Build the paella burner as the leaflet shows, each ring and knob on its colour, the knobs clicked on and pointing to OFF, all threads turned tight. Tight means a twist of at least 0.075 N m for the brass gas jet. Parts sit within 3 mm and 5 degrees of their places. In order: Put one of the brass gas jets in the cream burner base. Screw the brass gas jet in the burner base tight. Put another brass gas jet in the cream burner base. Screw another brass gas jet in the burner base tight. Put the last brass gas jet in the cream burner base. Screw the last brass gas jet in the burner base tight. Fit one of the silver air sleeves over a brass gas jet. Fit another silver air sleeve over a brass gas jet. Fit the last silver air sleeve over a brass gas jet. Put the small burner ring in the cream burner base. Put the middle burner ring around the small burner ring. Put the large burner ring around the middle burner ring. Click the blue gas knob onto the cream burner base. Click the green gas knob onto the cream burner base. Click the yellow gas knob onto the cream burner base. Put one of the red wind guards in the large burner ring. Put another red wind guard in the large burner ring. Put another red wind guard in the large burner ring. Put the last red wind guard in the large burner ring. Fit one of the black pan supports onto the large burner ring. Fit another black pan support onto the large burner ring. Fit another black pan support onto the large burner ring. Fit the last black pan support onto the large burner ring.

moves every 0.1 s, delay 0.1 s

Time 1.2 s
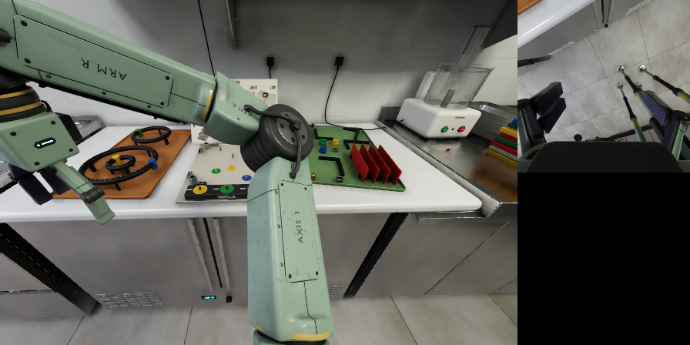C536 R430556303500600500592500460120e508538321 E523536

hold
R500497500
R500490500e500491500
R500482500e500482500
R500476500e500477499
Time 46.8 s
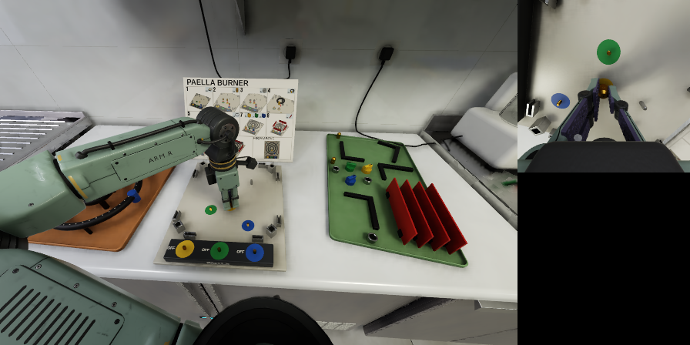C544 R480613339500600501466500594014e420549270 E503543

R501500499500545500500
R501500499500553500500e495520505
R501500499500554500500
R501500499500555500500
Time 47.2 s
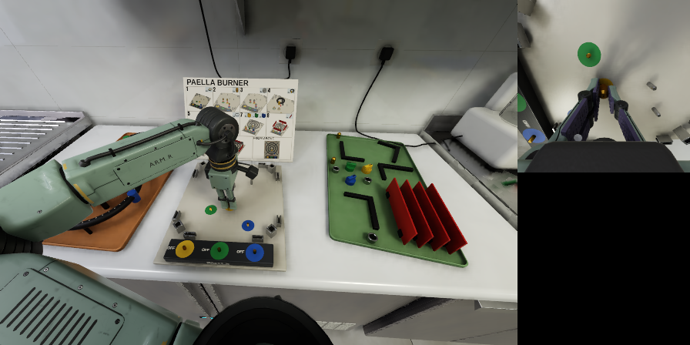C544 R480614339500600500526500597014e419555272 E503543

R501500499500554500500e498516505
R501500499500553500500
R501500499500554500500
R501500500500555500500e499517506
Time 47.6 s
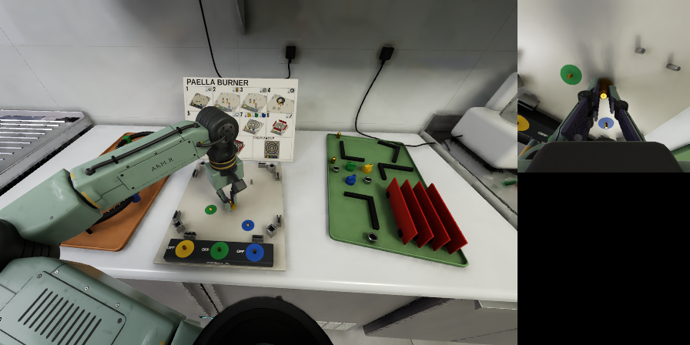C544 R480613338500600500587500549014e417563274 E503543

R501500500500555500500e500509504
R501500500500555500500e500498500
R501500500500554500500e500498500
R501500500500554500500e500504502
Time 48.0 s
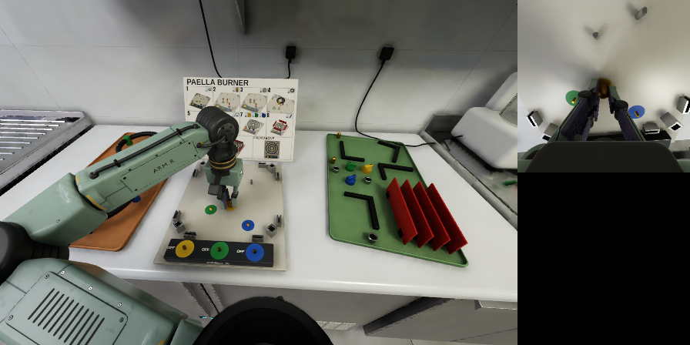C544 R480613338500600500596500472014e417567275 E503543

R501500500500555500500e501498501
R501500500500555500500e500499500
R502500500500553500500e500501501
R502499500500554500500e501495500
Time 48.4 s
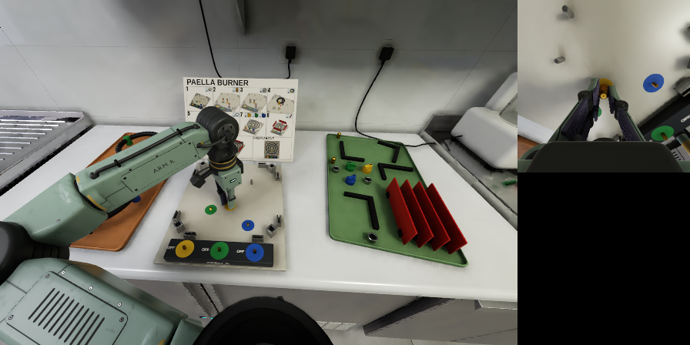C544 R480613339500600500547500412014e417567275 E503543

R502499500500554500500e500498500
R502499500500555500500e500504502
R502499499500554499500e501498500
R502499499499555499500e500499500
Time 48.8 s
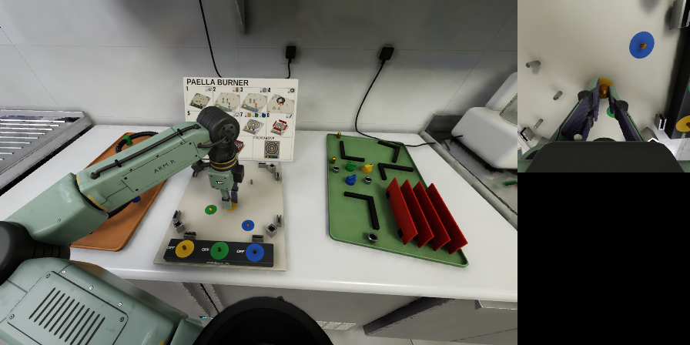C544 R480613339499600500470500405014e417567275 E503543

R502499499499555500500e500503502
R502499499500555500500e500497499
R502499499500554500500e500499500
R502499499499553500500e500508504
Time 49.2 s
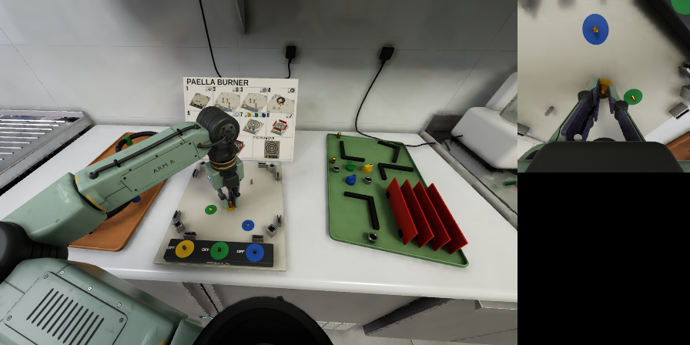C544 R480614339499600501411500455014e417566275 E503543

R502499499499554500500e501498501
R502499499499554500500e500495499
R502499499499550500500
R501499499499532500500e499507502
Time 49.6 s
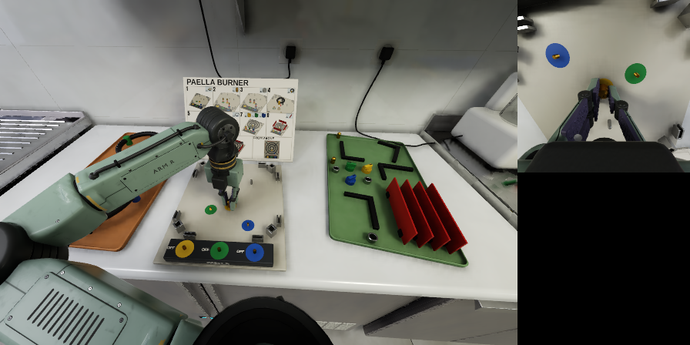C544 R480614339500600501405499531014e417567275 E503543

hold
R501499498500502500500
hold
hold
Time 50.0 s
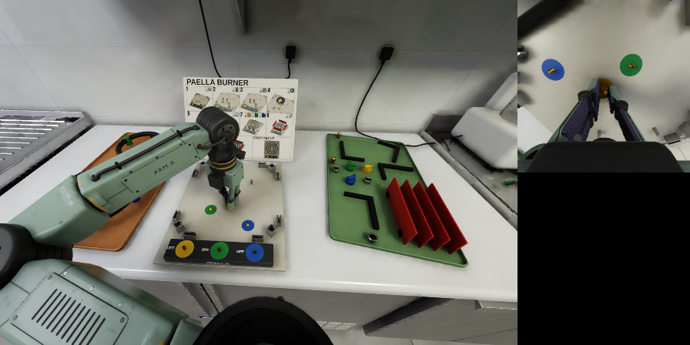C544 R480613339500600501413499549014e417568275 E503543

R501499499499500500510
hold
hold
hold
R500500500500496500500
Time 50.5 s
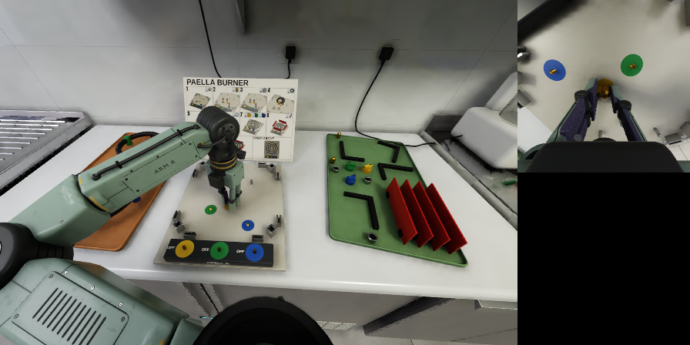C544 R480613339500600500413500550024e417568276 E503543

R500500500500479500500
R500500500500461500500e501488497
R500500500500452500500
R500500500500451500500e501485495
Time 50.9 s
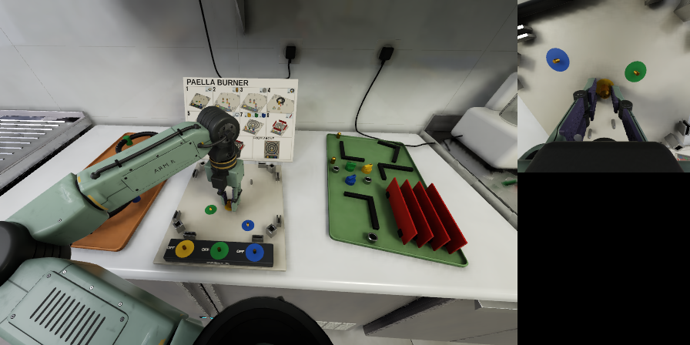C544 R480613339500600500402500521024e417566275 E503543

R500500500500451500500e502483495
R500500500500449500500
R500500500500449500500e503482495
R500500500500450500500
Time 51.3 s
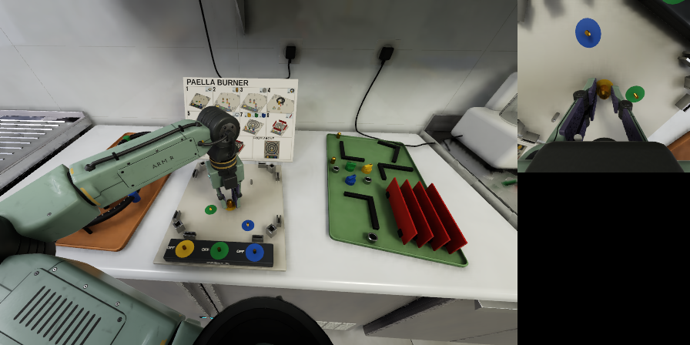C544 R480613339500600500413499450024e418559274 E503543

R500499500501451500500e504481494
R500499500500451500500
R500500499500450500500e501496499
R500501500500450500500
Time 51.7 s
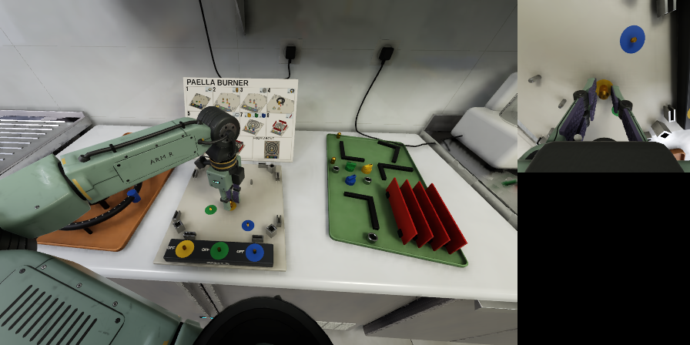C544 R480613339500600500470500405024e420552272 E503543

R500500500500451500500e499503500
R500499500500451500500e499504501
R500500500500450500500
R500500500500453500500e500501500
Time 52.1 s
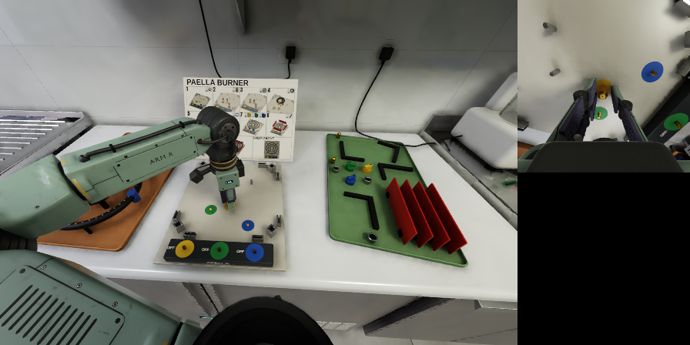C544 R480613338500600500542500409024e419553272 E503543

R500500500500471500500e498508502
hold
hold
R500500500500500500476
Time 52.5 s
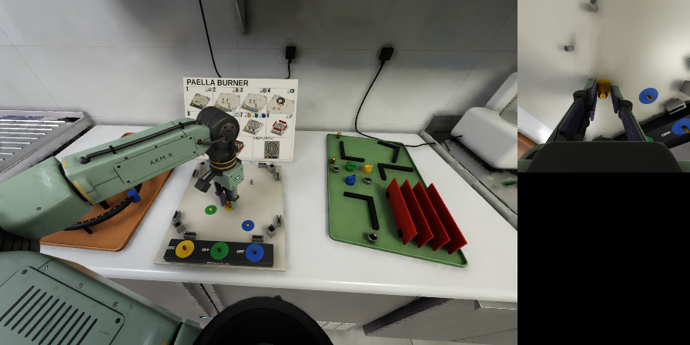C544 R480613338500600500577500437024e419554272 E503543

R500500500
hold
hold
hold
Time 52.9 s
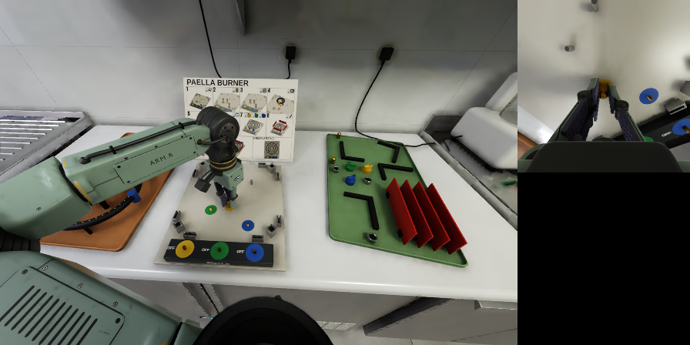C544 R480613339500600500578500437014e419554272 E503543

hold
hold
hold
hold
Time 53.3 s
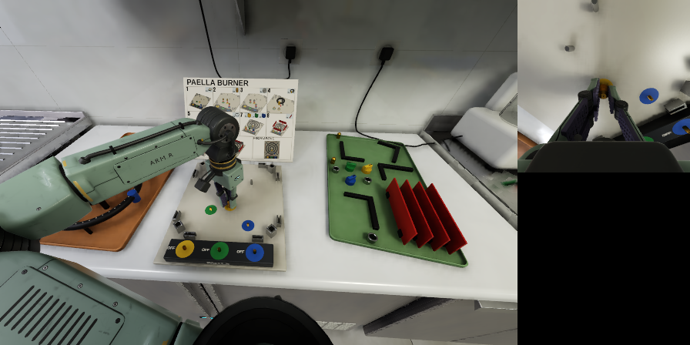C544 R480614339500600500577500437013e419554272 E503543

hold
R501500499500520500500
R501500499500540500500e497515504
R501500500500548500500
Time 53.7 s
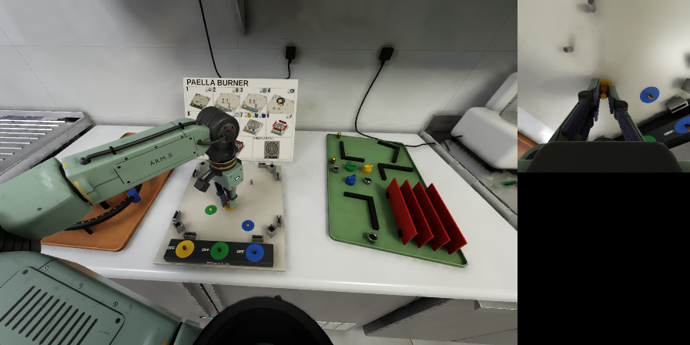C544 R480614339500600500570500429013e419555272 E503543

R501500500500550500500e497516504
R501500500500549500500
R501500500500548500500e498515504
R501500500500549500500
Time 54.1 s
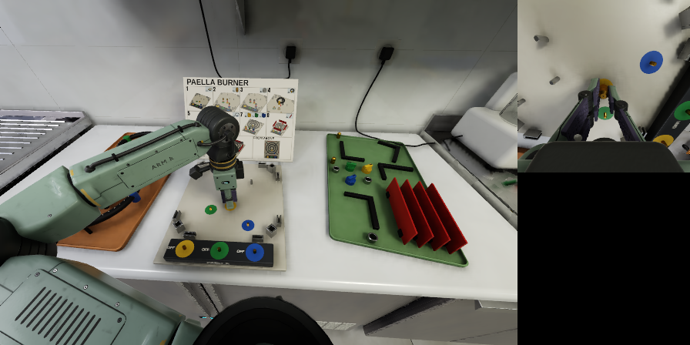C544 R480613339500600500507500400013e418562274 E503543

R501500500500549500500e499515505
R501500500500549500500e499508502
R501500500500550500500e500495498
R502500500500549500500e500497499
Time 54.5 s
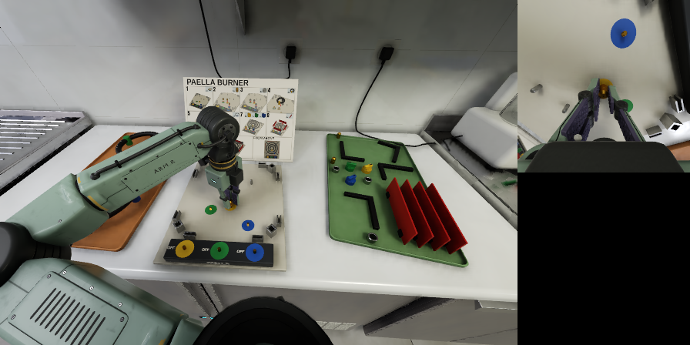C544 R480613339499600500439500421013e417567276 E503543

R502500500500549500500
R502500499500549500500e500497499
R502500499500547500500e500492497
R502500499499538500500
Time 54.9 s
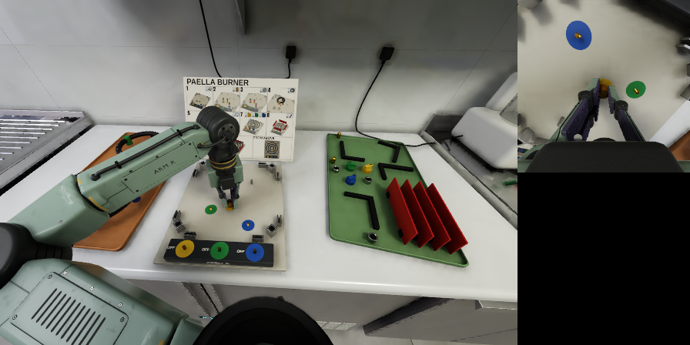C544 R480613339499600501402499480014e417567275 E503543

R502500499499529499500
R502500499499523499500e499506501
R502500499500522499500
R502500499500521499500
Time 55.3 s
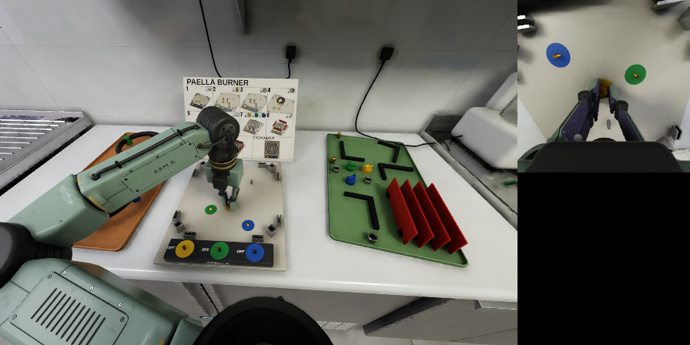C544 R480613339499600500403499524014e417568276 E503543

R502500499500520499500
R502500499500513500500
hold
hold
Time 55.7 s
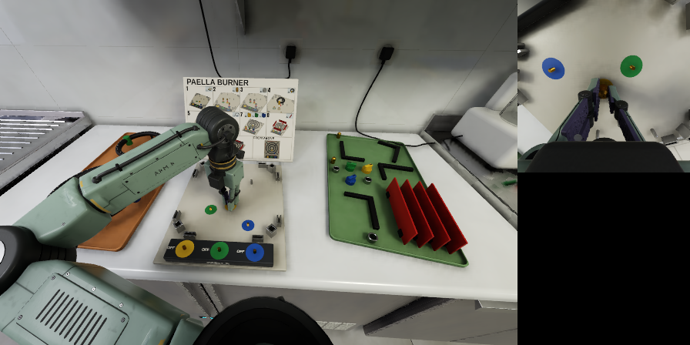C544 R480613339499600501412499547013e417570276 E503543

R502500499499502499511
hold
hold
R500500500500500500500
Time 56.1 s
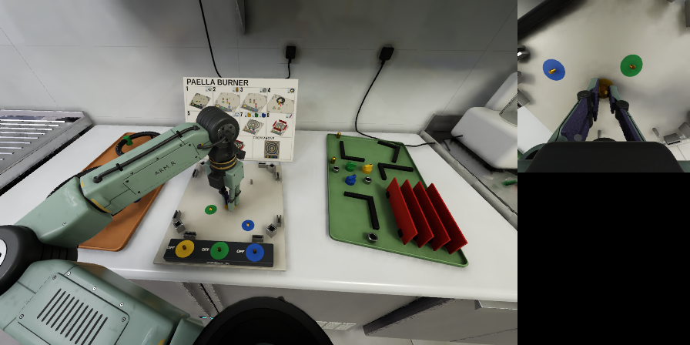C544 R480613339500600500413500549018e417571276 E503543

hold
hold
hold
R500495500
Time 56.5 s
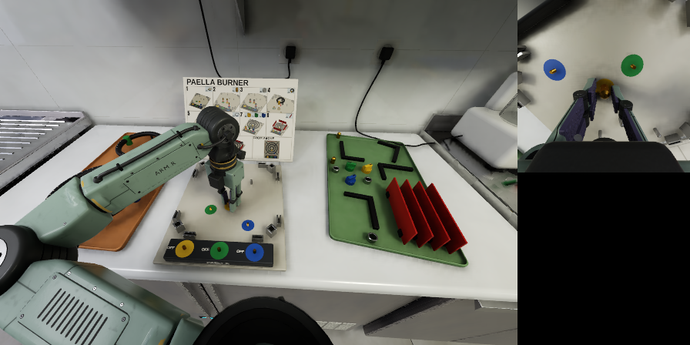C544 R480613338500600500413500549024e417571277 E503543

R500489500e501492500
R501484500e502489501
R502483501500499500504e502490502
R507486504500494500500e505489508
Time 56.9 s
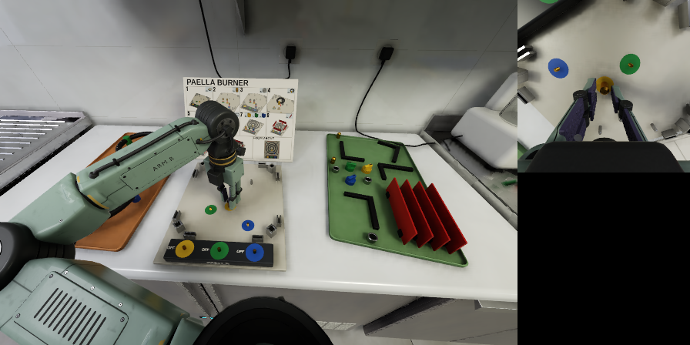C544 R480609338500600500413500549024e417568277 E503543

R515490509500488500500e508485514
R528496516500479500500
R539499523500470500500
R548500527500463500500e530477543
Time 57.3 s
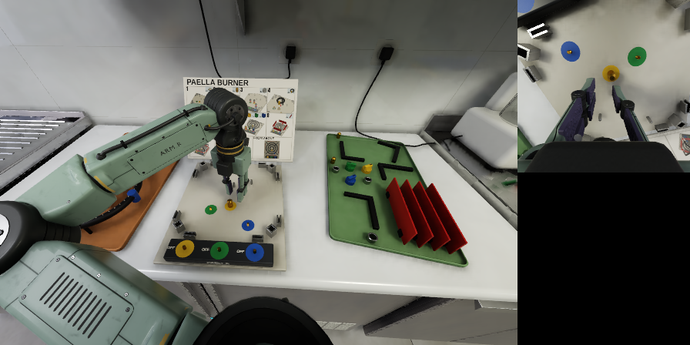C544 R487605342500600500405500532028e421562283 E503543

R552500529500459500500e535477544
R554500530500458500500e540478543
R553500531501458500500e543481540
R554500531501458500500e545485538
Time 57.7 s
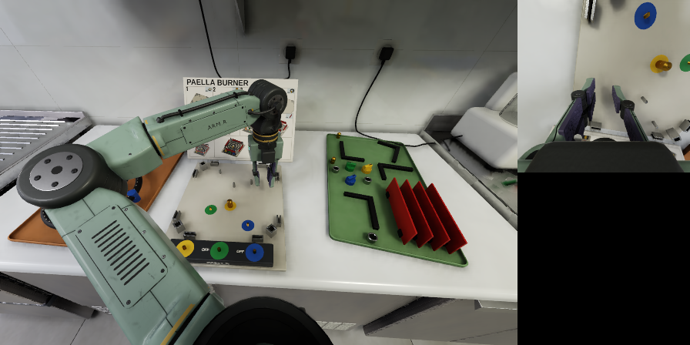C544 R509605354499600499403499475028e436553302 E503543

R555500531501458499500e545501539
R554500531501458499500e547505536
R553501531501458500500e551500531
R554500531501458500500e554496526
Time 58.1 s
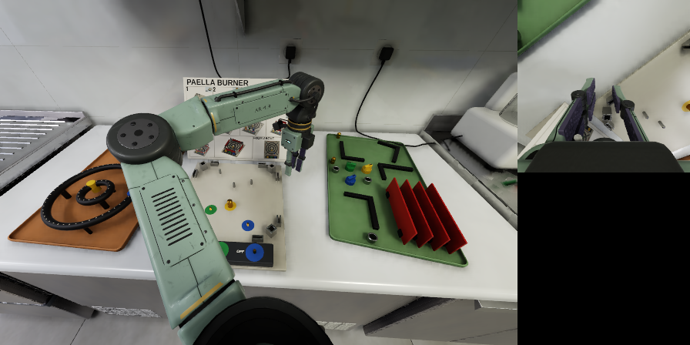C544 R532605367500600499436499423028e457550318 E503543

R554501530501458500500e556498522
R554503531501458500500e559501519
R553505531501459500500e560504515
R547504527502463500500e556506511
